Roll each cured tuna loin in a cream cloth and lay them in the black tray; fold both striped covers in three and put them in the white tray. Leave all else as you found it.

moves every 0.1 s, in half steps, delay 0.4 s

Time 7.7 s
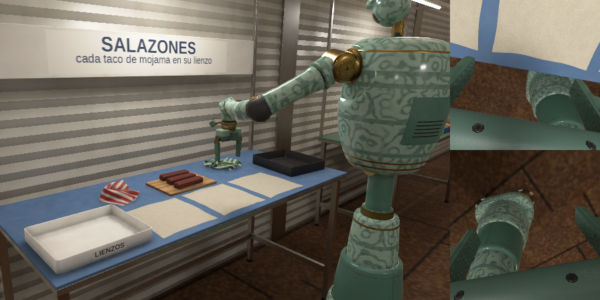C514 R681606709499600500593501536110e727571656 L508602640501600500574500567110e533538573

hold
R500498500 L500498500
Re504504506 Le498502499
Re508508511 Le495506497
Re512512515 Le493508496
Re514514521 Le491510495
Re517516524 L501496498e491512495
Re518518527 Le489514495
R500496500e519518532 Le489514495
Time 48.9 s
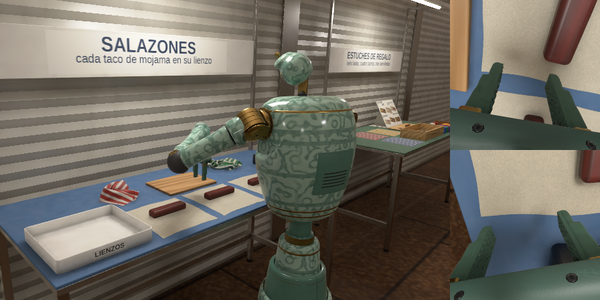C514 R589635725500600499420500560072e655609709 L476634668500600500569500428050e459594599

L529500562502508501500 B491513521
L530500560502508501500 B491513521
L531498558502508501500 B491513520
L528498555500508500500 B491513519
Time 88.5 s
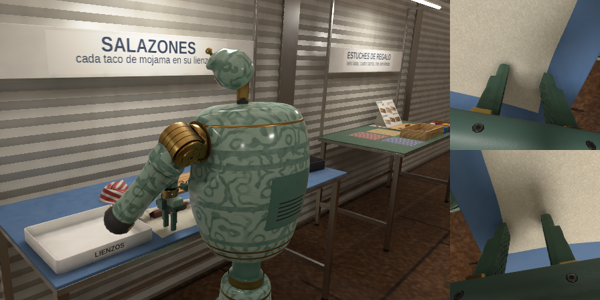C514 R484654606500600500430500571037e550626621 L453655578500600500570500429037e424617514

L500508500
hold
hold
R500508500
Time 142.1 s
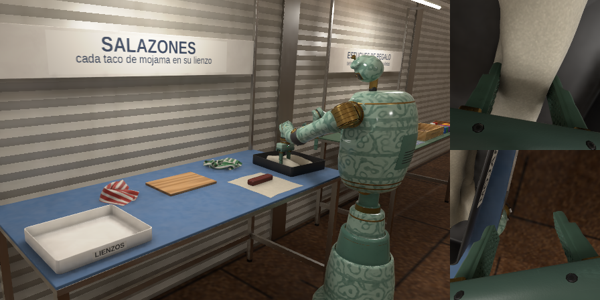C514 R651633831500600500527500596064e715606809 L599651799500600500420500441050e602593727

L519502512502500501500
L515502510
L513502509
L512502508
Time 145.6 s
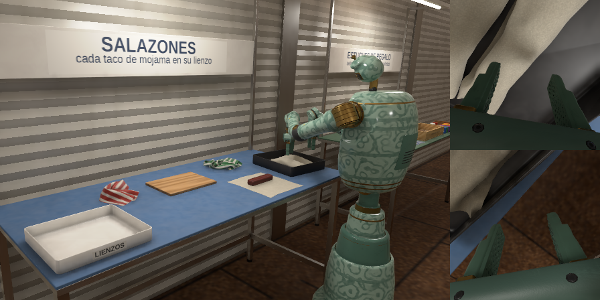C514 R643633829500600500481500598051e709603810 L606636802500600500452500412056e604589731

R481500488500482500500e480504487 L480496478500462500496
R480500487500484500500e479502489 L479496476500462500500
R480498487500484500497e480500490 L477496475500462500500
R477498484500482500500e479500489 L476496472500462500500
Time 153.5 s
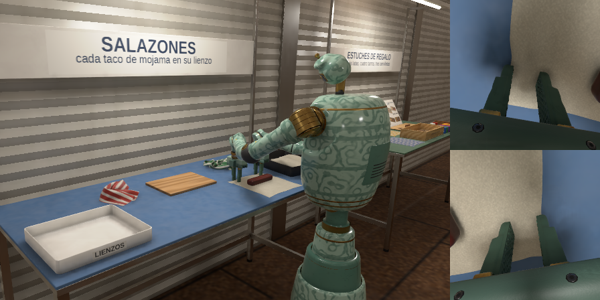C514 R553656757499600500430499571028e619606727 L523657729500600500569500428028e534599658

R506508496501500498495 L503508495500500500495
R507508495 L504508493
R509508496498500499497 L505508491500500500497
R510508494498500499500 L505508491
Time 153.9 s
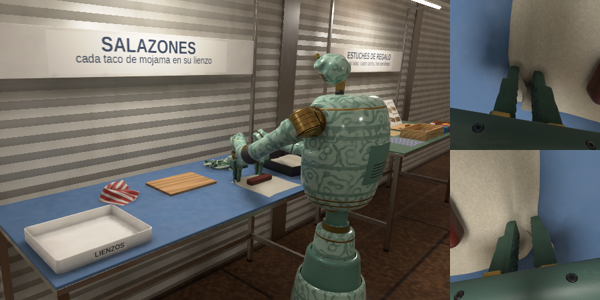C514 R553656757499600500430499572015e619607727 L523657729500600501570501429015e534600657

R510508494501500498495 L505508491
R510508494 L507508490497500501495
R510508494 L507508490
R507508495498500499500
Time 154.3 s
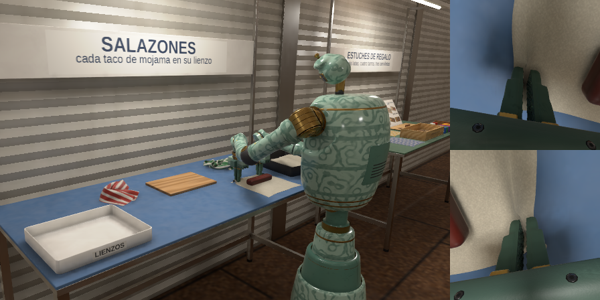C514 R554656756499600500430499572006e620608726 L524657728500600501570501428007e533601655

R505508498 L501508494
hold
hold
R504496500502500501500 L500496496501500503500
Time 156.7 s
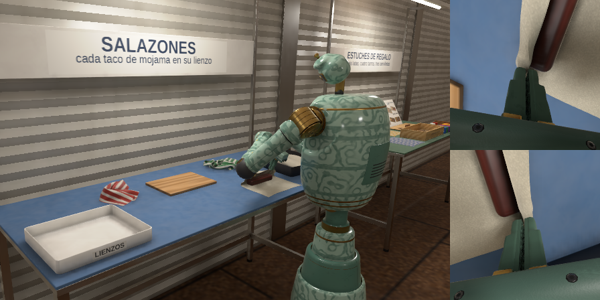C514 R569643741473592527436461566002e646626720 L539644712473592527564538434002e528610632

hold
hold
hold
hold
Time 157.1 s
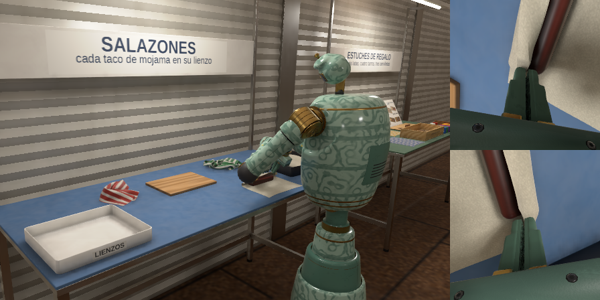C514 R571645739468589533438454564002e652630713 L541646710468589533562546436002e529613627

R505504496500500500513 L505504496500500500513
R510508489500500500528 L509508491500500500528
R513508489 L511508488
R513506489e513504500 L512506486
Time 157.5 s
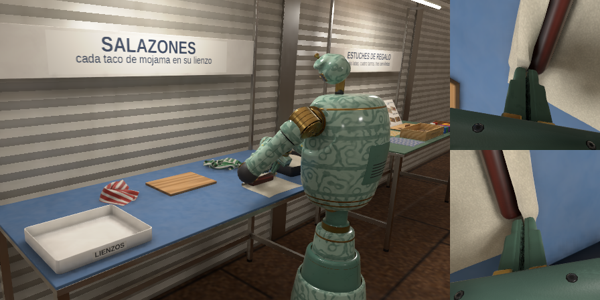C514 R571645739468589532438454564002e653630713 L541646710468589533562546436002e529613627

R511504488 L513504489
R511502488500500500504 L513504489500500500504
R514502487 L513502489
R514502487 L514502487
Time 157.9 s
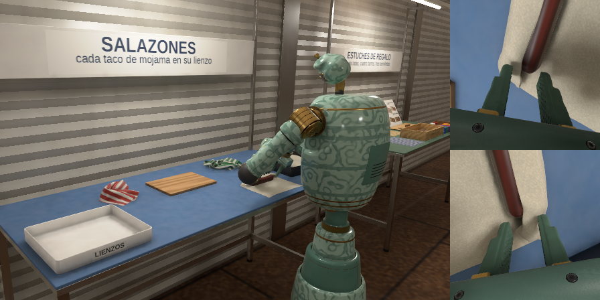C514 R573647737468589532438454564030e654631711 L543648708468589533562546436030e530613626

R514502487 L514502487
R514502485499500497503 L514500485498500499503
R518498482497500496500 L518498482497500496500
R520496479494500495500 L522496480494500495500
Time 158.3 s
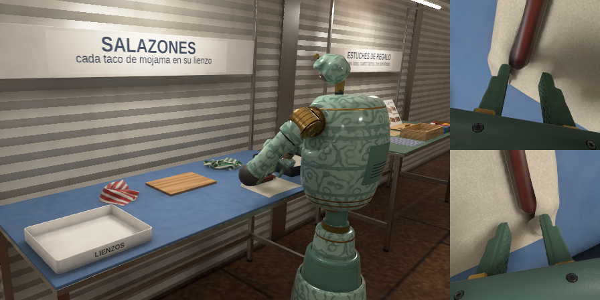C514 R575647734468589533438454564034e657632711 L546648706468589533562546436034e530615624

R524494476491500491500 L524494476490500493500
R523492478491500491500e502494526 L523492478491500491500
R514494487 L514494487
R505496496
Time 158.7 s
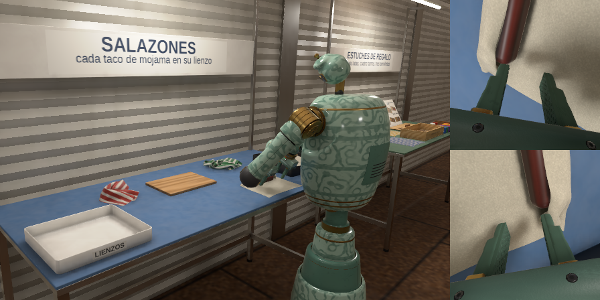C514 R579647731470590531437456565037e660632710 L549648702470590531563544436037e532616623

R501500498 L501500498
hold
hold
hold
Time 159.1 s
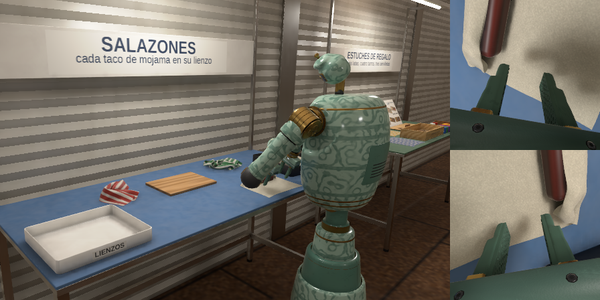C514 R582646727474593527436462566037e660632713 L553647698474593527565538434037e533616623

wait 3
R523508478489500490500 L521508477489500490500
R543516455479500480500 L539516455479500480500
R547518448476500476500e506486550 L543518450476500476500
R542518454476500476500e499478567 L539518455476500476500
R533520465475500474500e494474569 L532516465474498476500
R524518474476500476500e489476553 L522516475476498476500
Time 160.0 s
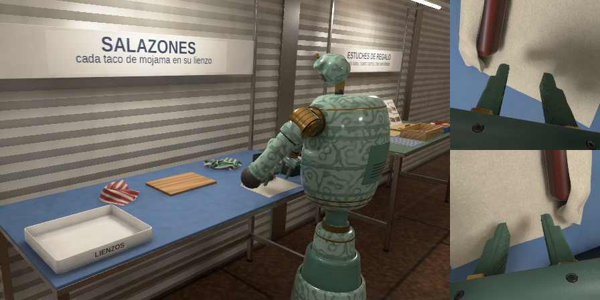C514 R584647725476594524434466568037e661631714 L554648696476594524566534432037e533617622

R514514487483500485500 L513516489486500484500
R506514496 L505514496
R503514499 L501512498
R501514498 L501514498
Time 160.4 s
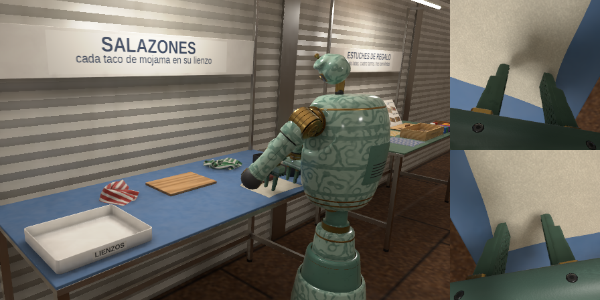C514 R593651715493599507430490571037e661628726 L562652687493600507569510429037e532617622

R500514500 L500514500
R500512500 L500512500
hold
L500508500
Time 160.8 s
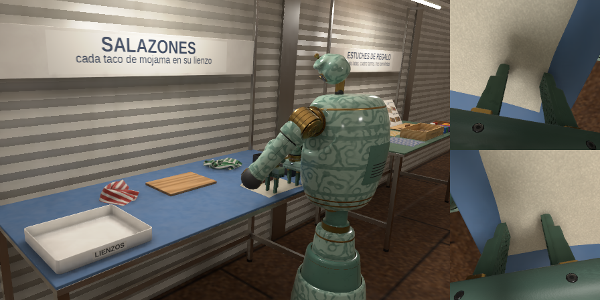C514 R595655714500600500430500571037e661627727 L564655685500600501570500428037e533617621

hold
hold
hold
R500508500500500500495 L500508500499500502495
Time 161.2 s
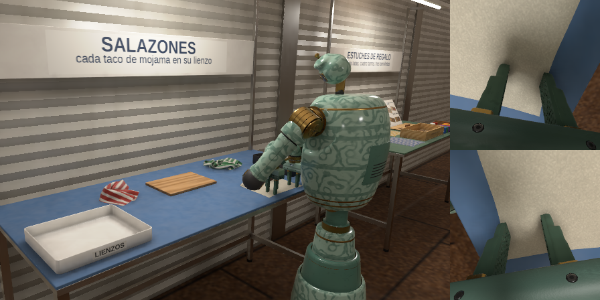C514 R595656713500600500430500571037e662628725 L564656685500600501570500428037e534618621

hold
hold
hold
R499508502501500498494 L497508501502500501494
hold
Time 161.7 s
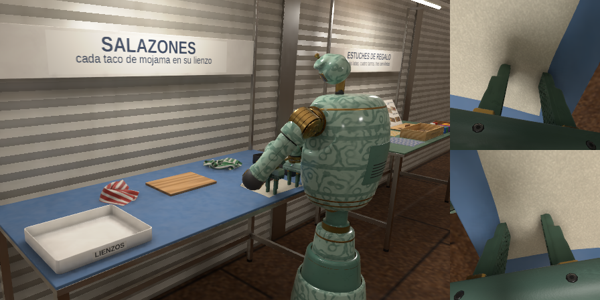C514 R595656713500600500430500571036e661628725 L564657685500600500570500428032e534618621

R498508504500500500494 L496508503500500500494
hold
R498508504500500500495 L494508504499500502494
R497508505 L494508504
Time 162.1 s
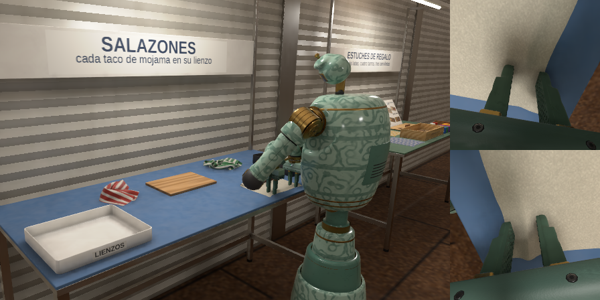C514 R595656713500600500430500571027e661628725 L564657685500600500570500428027e534618621

R496508507503500499494 L494508504501500503494e511508497
R494508508 L493508505
R495508506500500500497 L493508505500498500496
R494508508500500500500 L490508506
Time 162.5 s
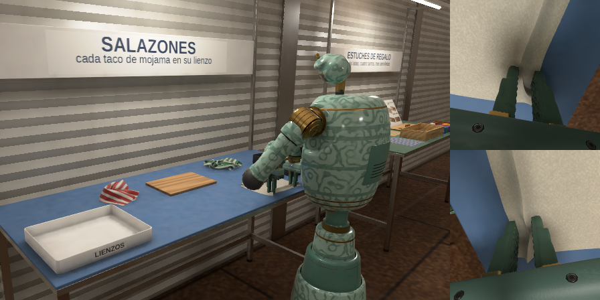C514 R594656714500600499430500572016e661628725 L564657686500600500569499428016e534618622

R494508508501500498495 L490508506
R493508510 L490508506
R493508510 L492508507
L493508505
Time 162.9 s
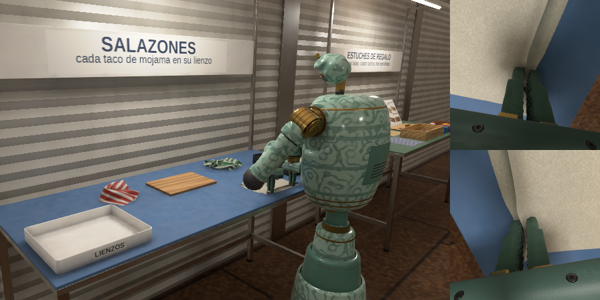C514 R593656715500600500430500572007e660628725 L563657687500600500570500428006e535618622

hold
hold
hold
hold
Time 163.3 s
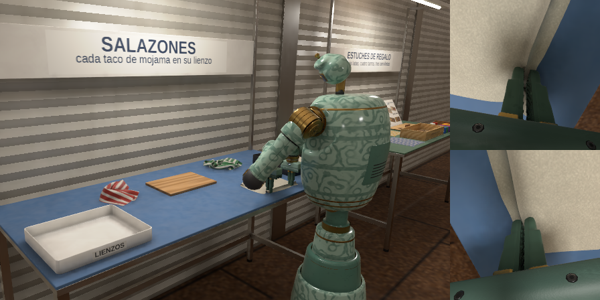C514 R592656716500600500430500571002e659627726 L562657688501600500570500429006e534618623

hold
R496494507502500501500 L495494504501500503500
R492478512504500502500 L492478507503500504500
R486464513504500505500 L490464511504500505495
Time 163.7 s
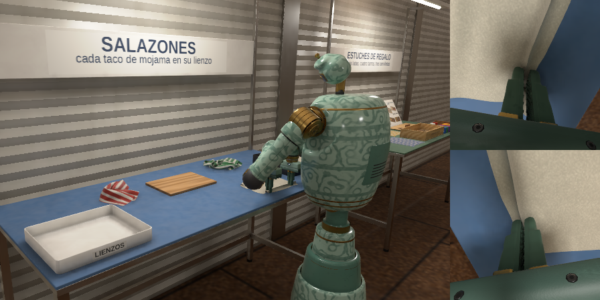C514 R592656716500600500430500571002e659627726 L561657688501600500570500429006e534618623

R486458513504500505500 L489460512
R485454517503500504500 L486454515503500504500
R480452521503500504500 L481452519503500504500
R476454524 L476454524503500504500e466456527
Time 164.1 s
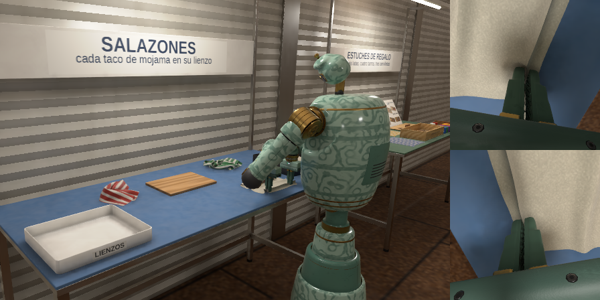C514 R591654717499600501430499571002e658626728 L560655689499600501570501429004e533617624

R474456525501500503500 L473458527503500504500e469458525
R472462528500500500500 L472462528500500500500
R471468530498502499500 L474468529497500496500
R470474532496500498500 L472472533496500494500
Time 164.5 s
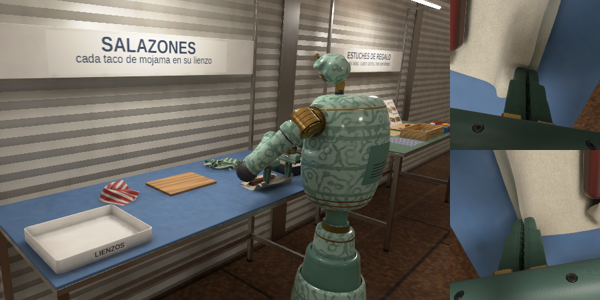C514 R587644721496600504430495571002e653620737 L557645693497600504570505429002e527610629

R470476532496500495500 L469476534
R469482534496500495500 L469482534497500496500
R469488534496500495500 L470488532496500495500
R472496533494500495500 L470496532494500495500
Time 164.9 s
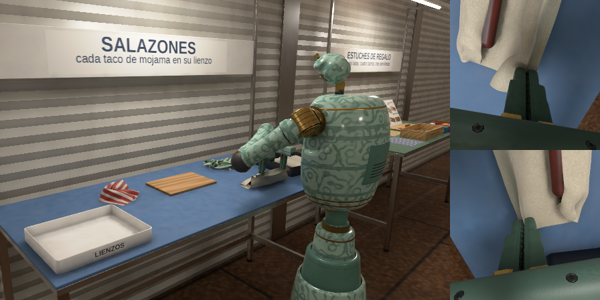C514 R581636727496600504430495572002e647612744 L551637699496600503570505428002e522602635

R472502528492500494500 L471502530492500494500
R472508528492500494500 L472508528493500492500
R472512528492500494500 L472512528493500492500e507490526
R475514527493500492500 L474514525493500492500
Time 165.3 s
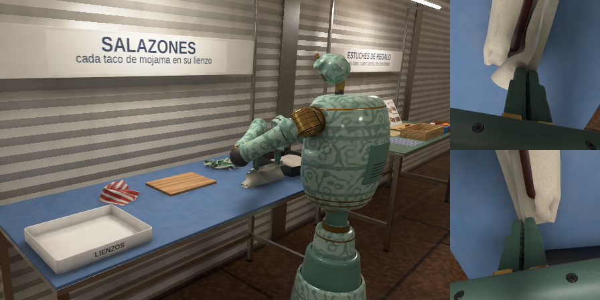C514 R575632735500600500430500572002e640607747 L545633706500600500570500428002e521597640

R476518524493500492500 L476516524493500492500
R477524522491500491500 L477524522491500491500
R480532521489500490500 L478530520489500490500
R485538517489502490500 L483536516489500490500
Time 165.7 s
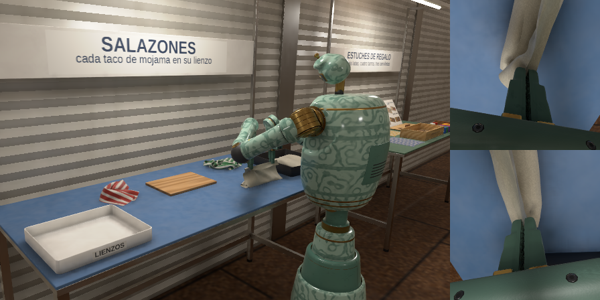C514 R568634742507599493430510571002e632603745 L538635713507600493569490429002e523595648

R490542511491502491500e467498467 L490540511489500490500
R498538504493500492500e474504467 L495540504492500494500
R503536499496498495500e482508473 L501536498496500495500
R504534497496500495500e489508478 L504532497496500495500
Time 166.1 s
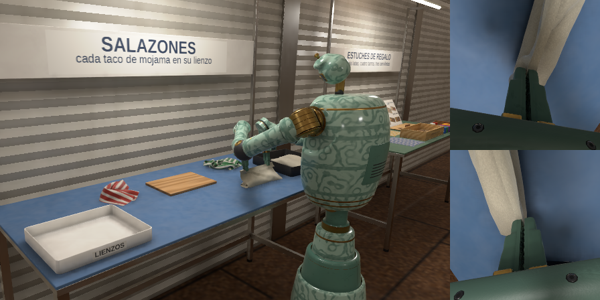C514 R563639746514598486431520570002e626601742 L533640718514598486568481430002e526594653

R505528496496500495500 L504526497496500495500
R502516496 L502518496
hold
hold
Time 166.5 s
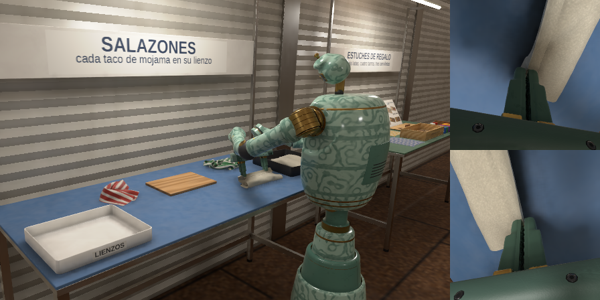C514 R562648747519596480433528569002e621601736 L532648719520596480567472431002e531596658

hold
R502500501
hold
L500500500
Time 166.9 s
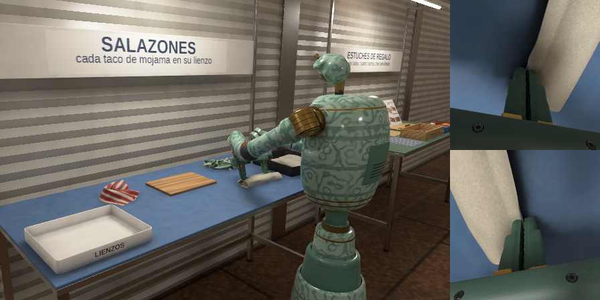C514 R563652747521595478433531568002e619602734 L532652719522595478566469432002e533597659

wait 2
R495502506505500503513 L495502506504500505513
R489504512510500507528 L486504513509500509528
R484504514511500510500 L484504514511500510500
R483502516511500510503 L486502515511500510503
R482500518512500511500 L483500520510500512500
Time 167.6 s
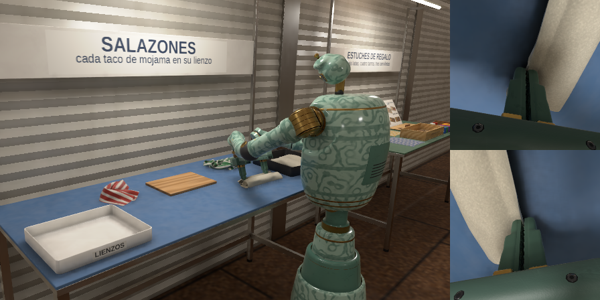C514 R563652747521595478433531568002e619602734 L532652719522595478566469432002e533597659

R480498521511500513503 L480496521511500513503
R481496519513500514500 L481494519513500514500
R485490517513500514504 L484490514513500514505
R491474509511500510500 L492476507512500511500
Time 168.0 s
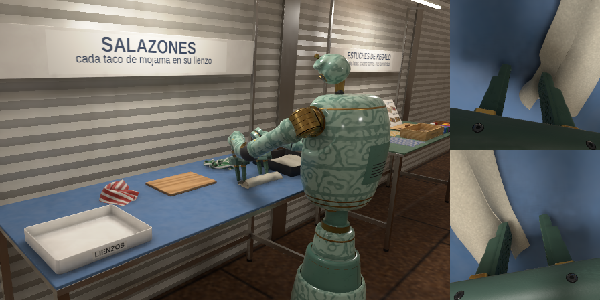C514 R559652750515598485432522570033e619603732 L529653722515598485568478430033e533598658

R499460502508500506505 L500462500509500509504
R502450496508500506500 L504452497505500507500
R505450494506500505508 L505448496504500505500
R507462486503500504500 L500454491504500502500
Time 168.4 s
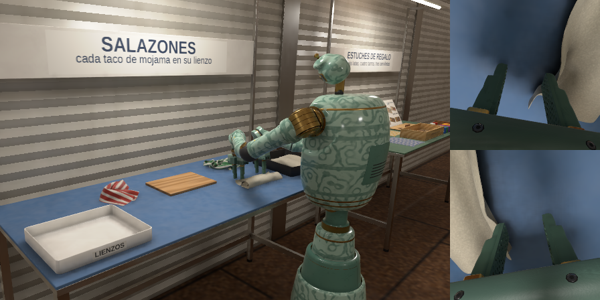C514 R555651754506600494430508571040e619605730 L525652726506600494569491428041e532598658

R508474480501500503508 L493464483502500501497
R507482465500500500500 L483470471e482496477
R505484455500500500509 L473472461
R504486444 L463474454
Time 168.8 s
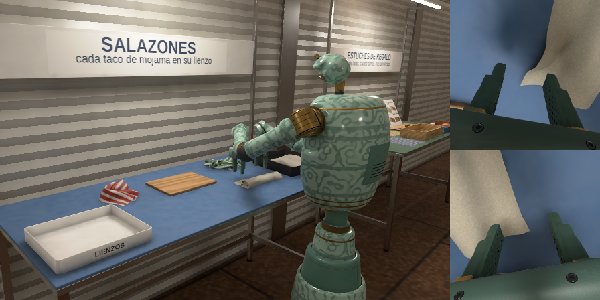C514 R556642754501600500430501572053e622606733 L525643726500600499570499428045e528596654

R505488433498500499508 L454478445498500499496
R504492426 L446484439
R505496424 L444488438500500500500
R503498450 L465492459
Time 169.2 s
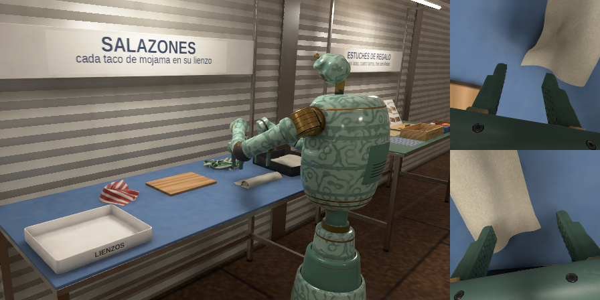C514 R557637748499600501430499572070e625607734 L522636720500600501570501428042e524595649

R500498482
hold
hold
R494518486
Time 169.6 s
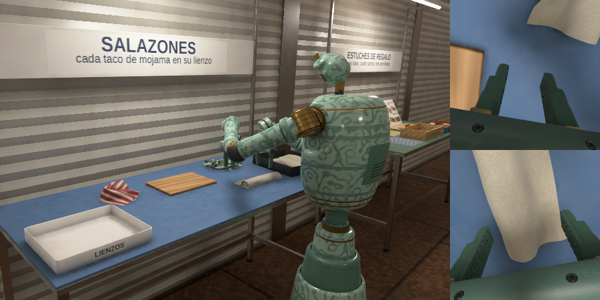C514 R558636732499600500430499572078e625609732 L510632708500600500570500428038e517593637

R487536473
R488544476e494522454
R491540482
R496538491
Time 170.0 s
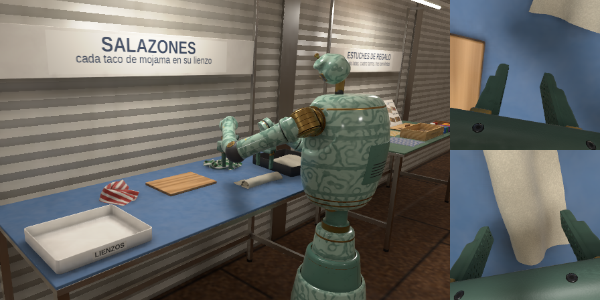C514 R558636730500600500430500572078e625609732 L509632707500600500570500428038e516593636

R498534495
R499532497
R499532497
R500528500
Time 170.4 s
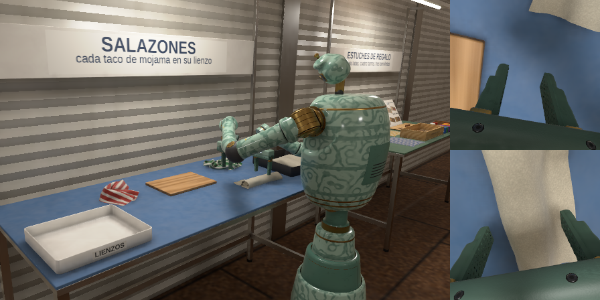C514 R555644726500600500430500572078e624613722 L509632706500600500570500428038e516593636

R501524498
R501514498
hold
hold
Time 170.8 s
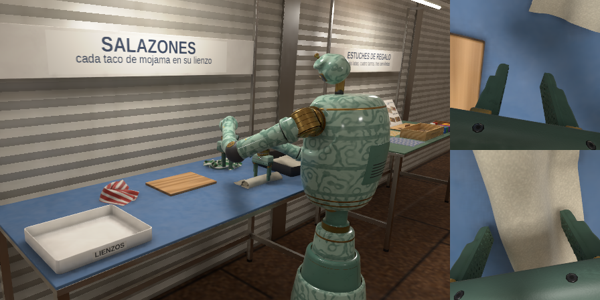C514 R555651725500600500430500572078e624616716 L509632706500600500570500428038e516593636

R502498501500500500496
hold
hold
R500500500500500500496
hold
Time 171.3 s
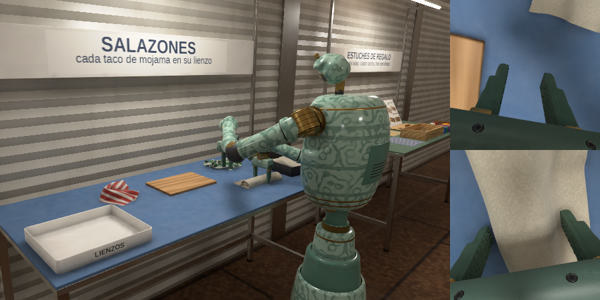C514 R555655725500600500430500572078e625617713 L509632707500600500570500428038e516593636

R500498500500500500496
hold
R501498498502500501496
R501500498
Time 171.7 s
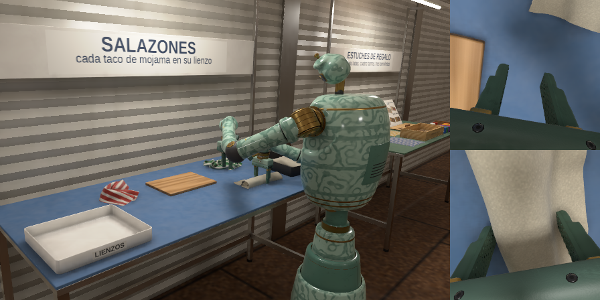C514 R555655725500600500430500572070e625617714 L509632706500600500570500428038e516593636

R500500500500500500496
hold
R501498498500500500496
hold
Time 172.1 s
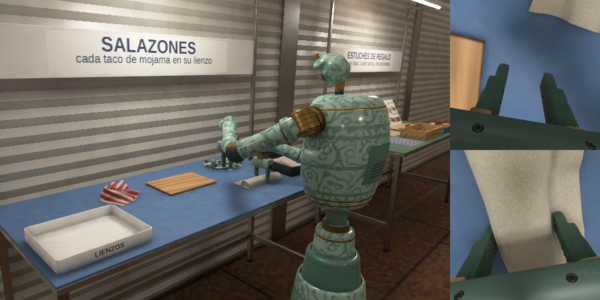C514 R555654725500600500430500572062e625617714 L509632707500600500570500428038e516593636

R502500501500500500496
hold
R500500500500500500496
hold
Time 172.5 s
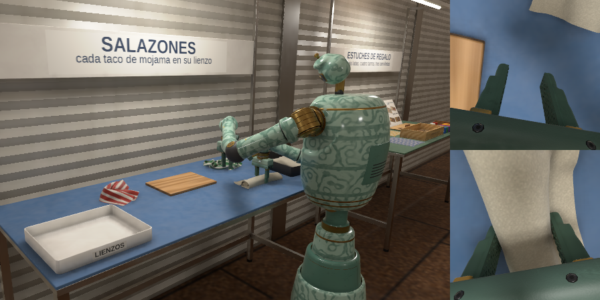C514 R555655725500600500430500572054e625617713 L509632707500600500570500428038e516593636

R500500500500500500496
hold
hold
R500478500500502500500
R500458500500506500500e495488531
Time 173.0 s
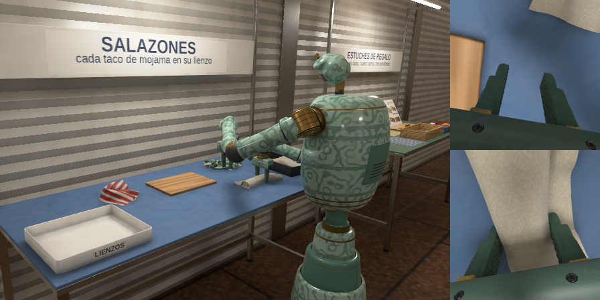C514 R555655725500600500430500572050e625617713 L509632706500600500570500428038e516593636

R500450500500506500500
R502450501500506500500
R503452504500508500500
R503456504500508500500
R501462503500506500500
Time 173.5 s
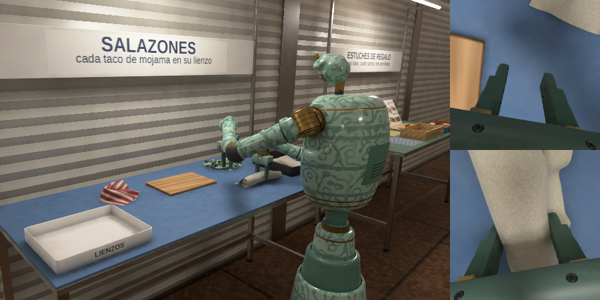C514 R555649725500600500432500574050e624616716 L509632707500600500570500428038e516593636

R503466504500508500500
R504468509500520500500
R506470514500532500500
R511470522500538500500
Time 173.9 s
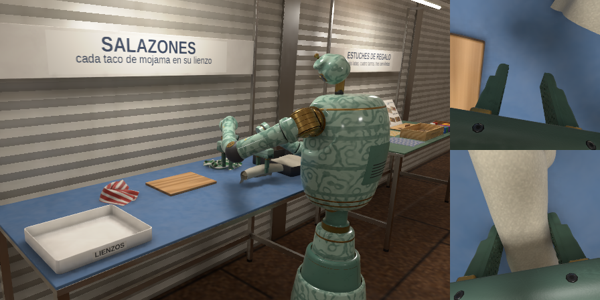C514 R555640726500600500436500577050e623612724 L509632707500600500570500428038e516593636

R516470531500538500500
R518472539500538500500
R521474542500536500500
R525474547500538500500
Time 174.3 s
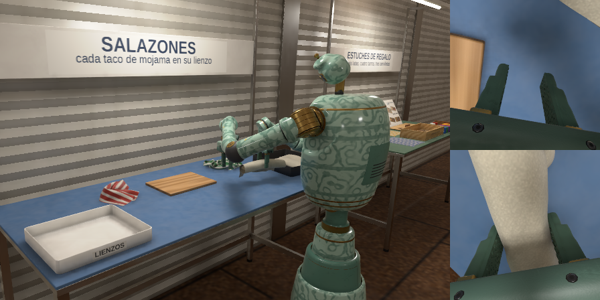C514 R556634728500600500451500587050e623608730 L509632707500600500570500428038e516593636

R527476552500538500500
R527482552500536500500
R526484554502538501500
R526488554502538501500
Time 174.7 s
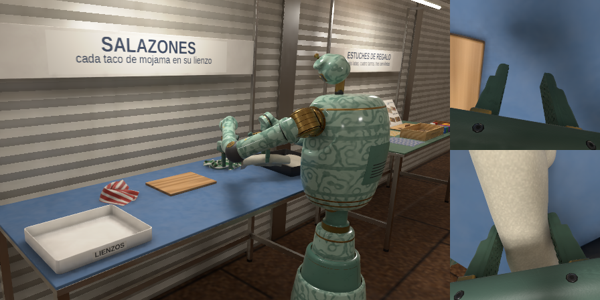C514 R560628737500600500477500597050e626603740 L509632707500600500570500428038e516593636

R525490551500538500500
R525494549500534500500
R524498550501534498500
R525498551501532498500
